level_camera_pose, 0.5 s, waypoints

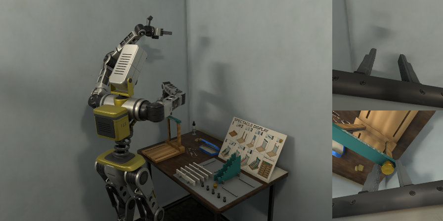R -27 748 2049, 0 100 0, -98 0 18, 33. L 1 169 2029, 82 17 55, 55 0 -83, 48. Base. Camera 1018, -2 33 94, 100 6 0
R493687762500600500402500518033 L500542757582517555555500417048 B500500500

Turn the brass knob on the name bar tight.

R493687762500600500401500511013
